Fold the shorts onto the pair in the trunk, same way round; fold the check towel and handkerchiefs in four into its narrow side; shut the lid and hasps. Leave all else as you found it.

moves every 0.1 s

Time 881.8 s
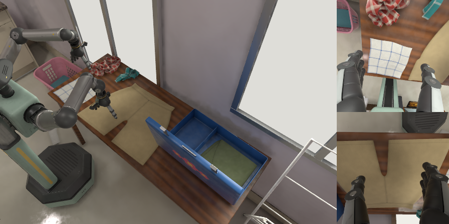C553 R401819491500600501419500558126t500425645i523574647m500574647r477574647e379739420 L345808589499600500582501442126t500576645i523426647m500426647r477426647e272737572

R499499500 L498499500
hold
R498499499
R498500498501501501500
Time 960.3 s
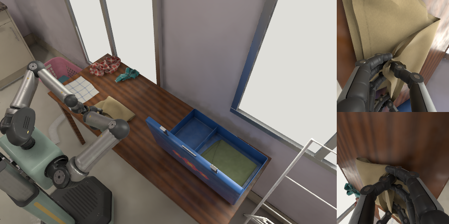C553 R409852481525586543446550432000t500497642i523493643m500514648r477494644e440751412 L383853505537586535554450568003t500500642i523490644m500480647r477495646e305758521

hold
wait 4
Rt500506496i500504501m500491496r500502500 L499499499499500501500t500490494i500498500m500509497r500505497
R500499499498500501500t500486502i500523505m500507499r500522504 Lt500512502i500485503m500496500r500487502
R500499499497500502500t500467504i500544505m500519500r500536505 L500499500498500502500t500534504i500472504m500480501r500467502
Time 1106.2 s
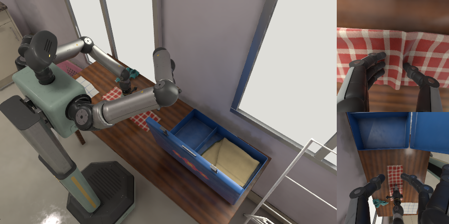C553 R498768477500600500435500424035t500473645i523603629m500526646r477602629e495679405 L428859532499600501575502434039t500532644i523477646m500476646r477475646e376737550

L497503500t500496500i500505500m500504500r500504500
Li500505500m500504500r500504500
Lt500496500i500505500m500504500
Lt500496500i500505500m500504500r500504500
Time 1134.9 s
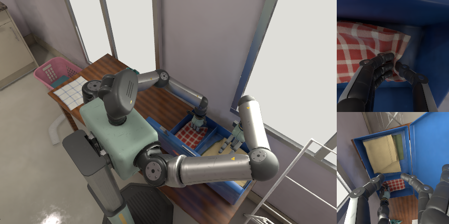C553 R584768403500600500423500436035t500473645i523603629m500526646r477602629e569679333 L548855483501600510568492573001t500513646i523494646m500494644r477494645e487737482

L500504502
hold
L499500500
hold
hold
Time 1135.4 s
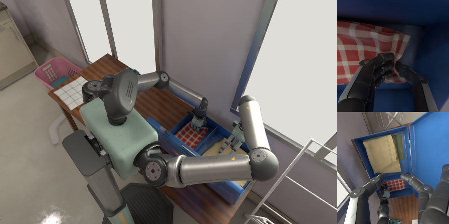C553 R584768403500600500423500436035t500473645i523603629m500526646r477602629e569679333 L549856484502599510567491573001t500513646i523494646m500494644r477494645e487738481

hold
Lt500499499i500495501m500494502r500495501
L499498500t500503499i500491501m500489503r500492501
L499498500501500499500t500508498i500489501m500484503r500489501
Lt500511499i500488500m500486501r500488500
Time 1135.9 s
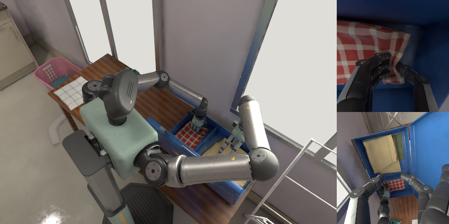C553 R584768403500600500423500436035t500473645i523603629m500526646r477602629e569679333 L549856484503599511567490573016t500517645i523485646m500483647r477486646e487738481

L498498500501500499500t500512500i500488500m500489500r500488500
Lt500511500i500488500m500491499r500488500
L499498500501499499500m500494500
Lt500505500
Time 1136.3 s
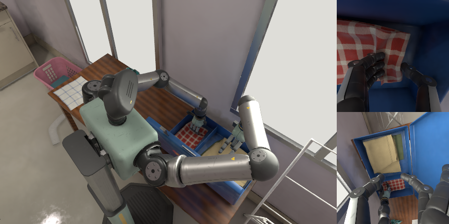C553 R584768403500600500423500436035t500473645i523603629m500526646r477602629e569679333 L549855484504599512567488574037t500528645i523473646m500473647r477473646e487738481

L498498500500500499500
L498498500501500499500
L499498501501500499500
hold
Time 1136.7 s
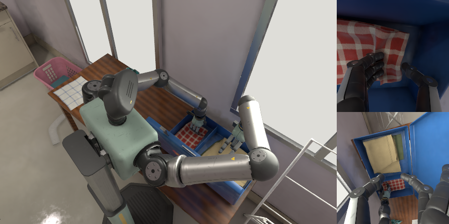C553 R584768403500600500423500436035t500473645i523603629m500526646r477602629e569679333 L549855484505599513567487573039t500529645i523472646m500472647r477472646e487737482

L498499500500500499500
hold
hold
hold
L499496500
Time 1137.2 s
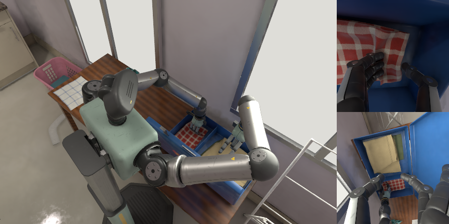C553 R584768403500600500423500436035t500473645i523603629m500526646r477602629e569679333 L549855484506599513567486573040t500530645i523472646m500472647r477472646e487737483

L499493500
L499490501
L499488501
L500485500501500500500
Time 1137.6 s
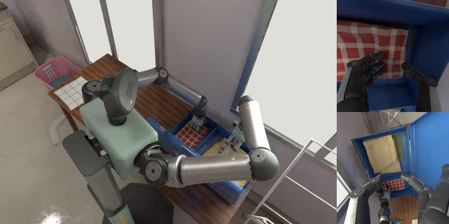C553 R584768403500600500423500436035t500473645i523603629m500526646r477602629e569679333 L549851484506599513567486573040t500530645i523472646m500472647r477472646e486734484

L499483500
L498480500499501500500
L498477501
L497476499498500500500
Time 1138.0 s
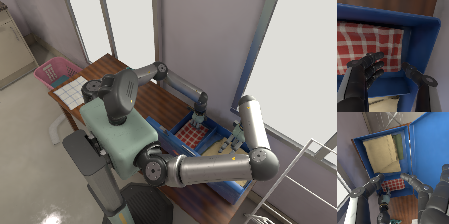C553 R584768403500600500423500436035t500473645i523603629m500526646r477602629e569679333 L549843484506599513567486573040t500530645i523472646m500472647r477472646e485728487

L496477498498500501500
L495477496497500501500
L494477495497500501500
L493477496498500501500
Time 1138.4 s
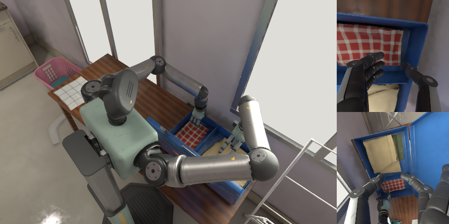C553 R584768403500600500423500436035t500473645i523603629m500526646r477602629e569679333 L548833482505599509567490573040t500530645i523472646m500472647r477472646e483722491

L492478494497500500500
L491480494497500500500
L492483494
L492486495498500501500
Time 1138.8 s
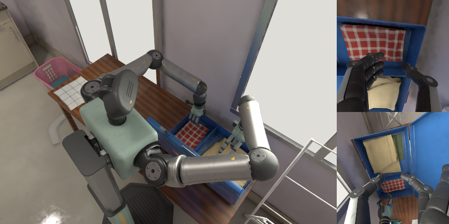C553 R584768403500600500423500436035t500473645i523603629m500526646r477602629e569679333 L545825480505600506567492574040t500530645i523472646m500472647r477472646e480716495

L494488495
L495491496
L495494498
L497496499499500500500
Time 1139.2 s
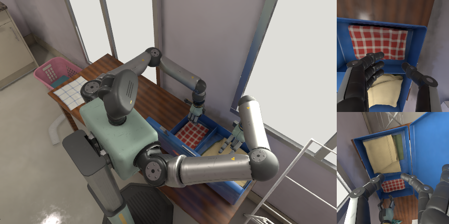C553 R584768403500600500423500436035t500473645i523603629m500526646r477602629e569679333 L543821478504600505567494574040t500530645i523472646m500472647r477472646e478714497

L498498500
hold
hold
hold
Rt500493502i500496503m500507502r500496503
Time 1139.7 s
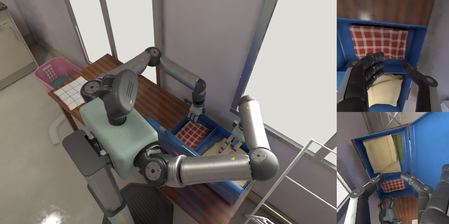C553 R584768403500600500423500436035t500473645i523602629m500526647r477602629e569679333 L543820478504600504567495574040t500530645i523472646m500472647r477472646e478714497

Rt500477505i500487510m500522504r500487510
Rt500461503i500478515m500533503r500478515
Rt500461499i500476514m500541498r500476514
Rt500468495i500482510
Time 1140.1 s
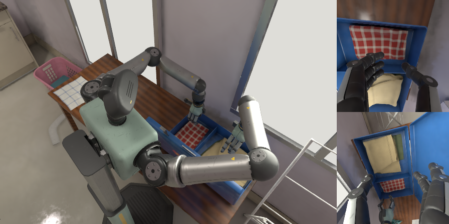C553 R584768403500600500423500436108t500438649i523580644m500563650r477580644e569679333 L543820478504600504567495574040t500530645i523472646m500472647r477472646e478714497

Rt500482495
Ri500496502
hold
R498499501t500499499i500497500m500499500r500497501 L498498500t500502500i500498500m500498500r500498500
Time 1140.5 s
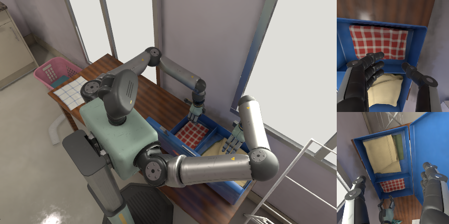C553 R584768403500600500423500436126t500426646i523574647m500573647r477575646e569679333 L543820478504600504567495574040t500530645i523472646m500472647r477472646e478714497

R496499504t500504499i500494500m500495500r500494500 L494495503t500506500i500495500m500494500r500495500
R492500509t500507500i500492500m500492500r500491501 L488490506t500509500i500491500m500491500r500491500e493490506
R488501515501500500500t500510500i500490500m500490500r500490500 L481486510t500509500i500492500m500491500r500492500
R486502520501500501500t500510500i500490500m500490500r500489500 L475484513i500494500m500494500
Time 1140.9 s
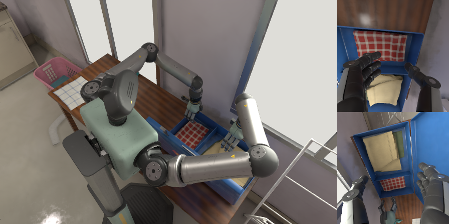C553 R581769408499600501423500436112t500434646i523564647m500563647r477564647e569679336 L537816481504600504567494574056t500537645i523464647m500464647r477464646e474710500

R483503525501500501500t500508499i500489499m500490499r500490499 L468485516499502500500
R481503529502500501500t500507499i500490499m500490499r500490499 L462487517498504500500
R480504530t500506500i500490500m500490500r500490500 L458488518497504500500
R480503530502500501500t500506500i500490500m500490500r500489500e499499529 L456490517497504500500
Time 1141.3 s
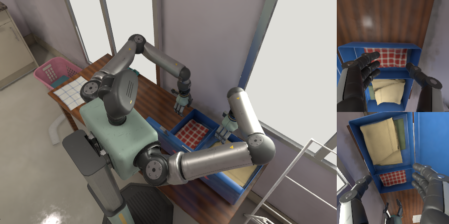C553 R573771421498600502424500436092t500442645i523551647m500551647r477552647e570679346 L521810489504600501571496570060t500539645i523462646m500462647r477463646e458705511

R480503530t500507500i500489500m500489500r500488500 L455491517497505500500
R480503530502501501500t500509500i500488500m500488500r500488500 L454493515497505500500
R483504526t500510500i500495500m500495500r500495500 L459495512498504500500
R487503521501500501500t500510500i500495500m500495500r500495500 L466497510498503501500e469497508
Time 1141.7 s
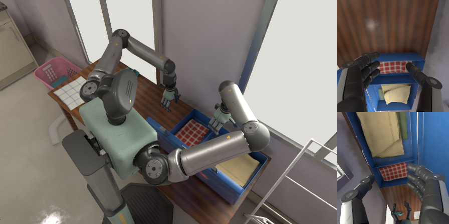C553 R565772433497600504423500436073t500450645i523541647m500541647r477540647e569679358 L502808495505600496576499565060t500540645i523462646m500462647r477463646e438703519

R490502514501500501500t500510500 L474498507498502501500e477498505
R493501509t500498500i500499500m500499500r500499500 L482499504499502500500e483498503
R496500504t500502500i500497500m500497500r500497500 L490499501e493500501
Ri500499500m500499500r500499500
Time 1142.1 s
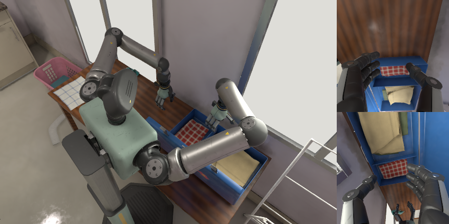C553 R563773438496600505423500436067t500454646i523538647m500538647r477538647e568680362 L495808497505600495577500564060t500540645i523462646m500462647r477463646e429702521

Rt500504499
Rt500504499
Rt500505500
Rt500503500i500498500m500498500r500498500
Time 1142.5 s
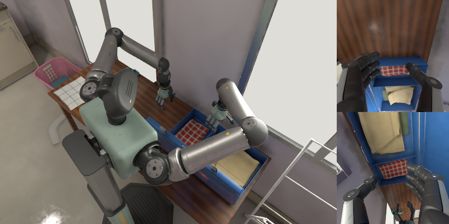C553 R563773437496600505423500436062t500459645i523538647m500538647r477538647e569680362 L496808497504600495577500564060t500540645i523462646m500462647r477463646e429703521

Rt500508500i500496500m500495500r500496500
Rt500501500i500501500m500501500r500501500 L500499499
Ri500501500m500501500
Ri500502500
Rm500501500
hold
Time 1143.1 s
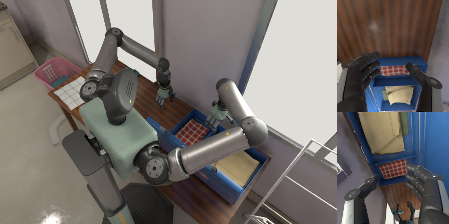C553 R563773437496600505423500436059t500461645i523537647m500537647r477538647e569680362 L496808497505600495577500564060t500540645i523462646m500462647r477463646e430703521

B500501500
B498505500
B496510501
B494516501
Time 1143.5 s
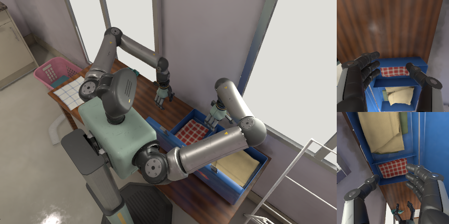C553 R562773438495600505423500436059t500461645i523537647m500537647r477538647e567680363 L494808497504600495577500564060t500540645i523462646m500462647r477463646e427703522

B493522502
B491527502
B489531503
B487536503
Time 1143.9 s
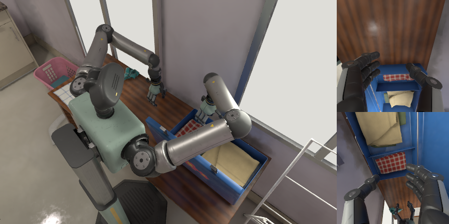C553 R549773447496600505424500436059t500461645i523537647m500537647r477538647e556680370 L481808506504600495576500565060t500540645i523462646m500462647r477463646e416702528

B486541503
B485545504
B483549504
B481554504
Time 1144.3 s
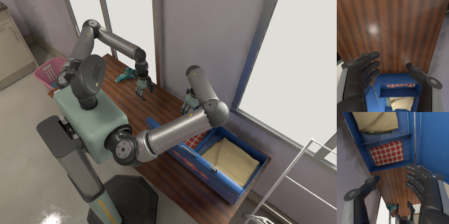C553 R532773457495600505424500435059t500461645i523537647m500537647r477538647e538680383 L464808515504600495576500565060t500540645i523462646m500462647r477463646e396702539

B480556505
B479560506
B479562505
B478563505
